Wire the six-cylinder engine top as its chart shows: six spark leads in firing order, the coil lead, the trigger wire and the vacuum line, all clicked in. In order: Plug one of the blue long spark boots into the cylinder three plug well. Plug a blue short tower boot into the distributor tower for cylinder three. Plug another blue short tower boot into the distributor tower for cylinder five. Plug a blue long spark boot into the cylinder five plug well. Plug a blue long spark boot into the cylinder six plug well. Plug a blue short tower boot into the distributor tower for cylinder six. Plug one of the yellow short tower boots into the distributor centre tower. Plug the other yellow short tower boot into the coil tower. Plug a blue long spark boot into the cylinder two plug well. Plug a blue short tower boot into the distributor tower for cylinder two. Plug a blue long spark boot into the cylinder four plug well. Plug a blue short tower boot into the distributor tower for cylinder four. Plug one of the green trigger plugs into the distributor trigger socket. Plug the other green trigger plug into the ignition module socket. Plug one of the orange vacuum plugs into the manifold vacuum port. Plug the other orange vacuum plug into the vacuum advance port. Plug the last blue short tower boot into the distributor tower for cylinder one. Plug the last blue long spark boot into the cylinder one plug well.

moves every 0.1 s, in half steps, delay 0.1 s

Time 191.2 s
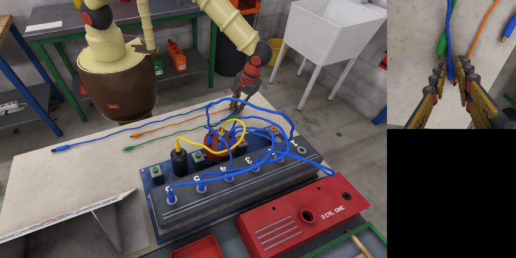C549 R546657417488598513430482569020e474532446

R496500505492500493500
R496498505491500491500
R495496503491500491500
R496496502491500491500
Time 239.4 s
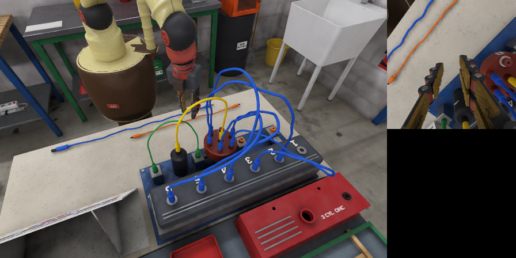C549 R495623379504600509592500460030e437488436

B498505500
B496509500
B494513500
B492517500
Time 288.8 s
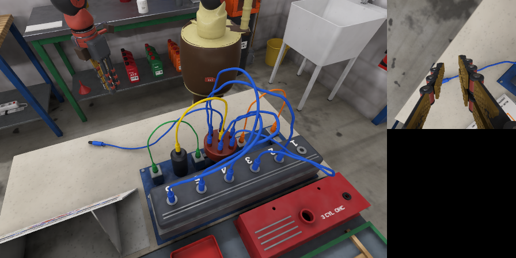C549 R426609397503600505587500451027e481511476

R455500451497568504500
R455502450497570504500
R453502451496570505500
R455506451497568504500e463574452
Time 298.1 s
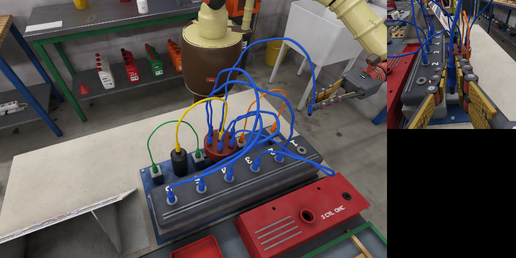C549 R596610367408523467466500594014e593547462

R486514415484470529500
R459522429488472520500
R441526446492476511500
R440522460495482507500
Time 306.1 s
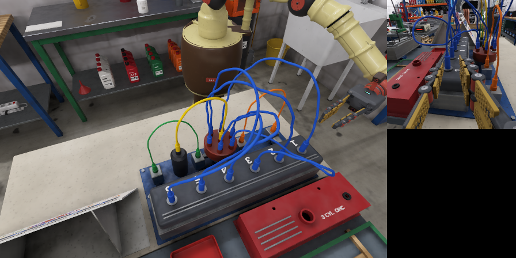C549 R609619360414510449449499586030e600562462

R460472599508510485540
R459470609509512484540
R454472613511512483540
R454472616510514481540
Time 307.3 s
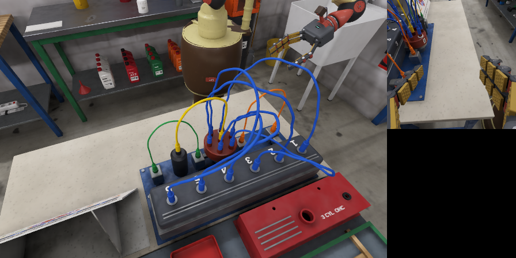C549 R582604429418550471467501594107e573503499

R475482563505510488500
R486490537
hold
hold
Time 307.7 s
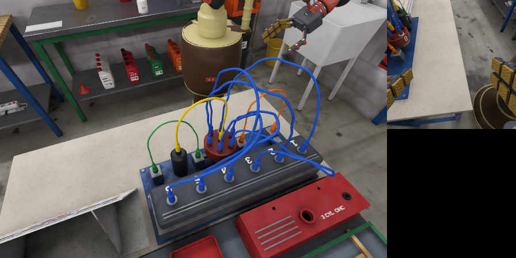C549 R576601442422557477472500596132e564495507

R498496501
hold
hold
hold
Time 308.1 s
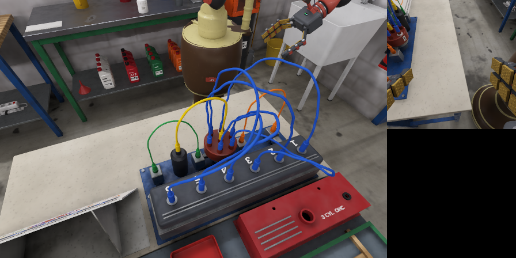C549 R576601442421557478472500596132e564495507

hold
hold
hold
hold
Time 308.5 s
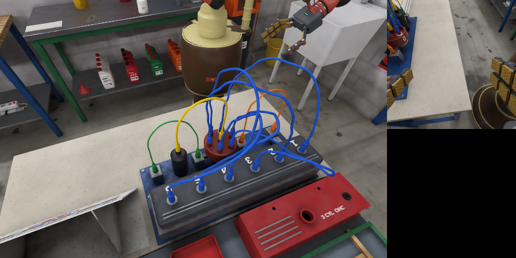C549 R576601442421557478473500596132e564495507

hold
hold
hold
hold
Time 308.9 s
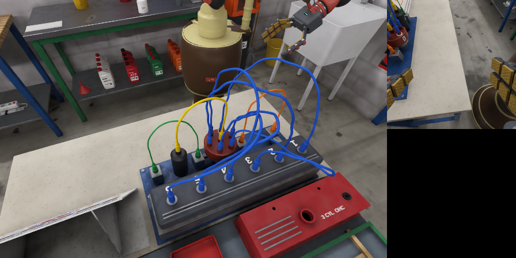C549 R576601442421557478473500596132e564495507

hold
hold
hold
hold
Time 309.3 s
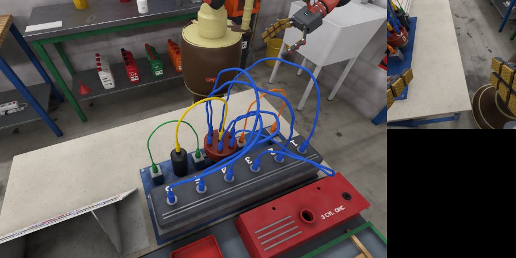C549 R576601442421557478473500596132e564495507

done
